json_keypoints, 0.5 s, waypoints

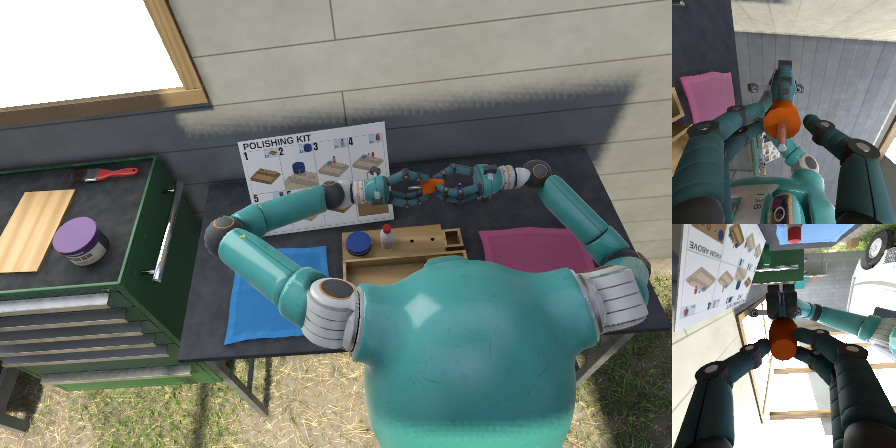R 424 -25 246, -1 100 0, -100 -1 0, 22, tips 0 -22 145, 12 18 146, -12 16 146. L 424 17 246, -1 -100 1, 0 1 100, 43, tips 0 30 146, 12 -30 147, -12 -29 147. Base. Camera -321 149 1141, 59 8 -81, -2 -99 -12
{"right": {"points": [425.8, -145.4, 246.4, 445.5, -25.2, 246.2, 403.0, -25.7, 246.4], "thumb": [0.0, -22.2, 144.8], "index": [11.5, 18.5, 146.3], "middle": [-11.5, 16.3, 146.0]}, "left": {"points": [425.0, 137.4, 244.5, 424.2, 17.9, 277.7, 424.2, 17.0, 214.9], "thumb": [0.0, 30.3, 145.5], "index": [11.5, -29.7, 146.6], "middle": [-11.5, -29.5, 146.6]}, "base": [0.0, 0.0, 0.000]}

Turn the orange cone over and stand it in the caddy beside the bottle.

{"right": {"points": [425.8, -152.4, 246.4, 437.9, -32.3, 246.3, 410.4, -32.6, 246.4], "thumb": [0.0, -16.3, 143.1], "index": [11.5, 13.9, 144.8], "middle": [-11.5, 12.0, 144.4]}, "left": {"points": [425.0, 146.9, 244.5, 424.3, 27.5, 284.7, 424.3, 26.4, 207.7], "thumb": [0.0, 37.7, 145.5], "index": [11.5, -36.4, 146.6], "middle": [-11.5, -36.5, 146.5]}, "base": [-0.2, -0.1, 0.000]}
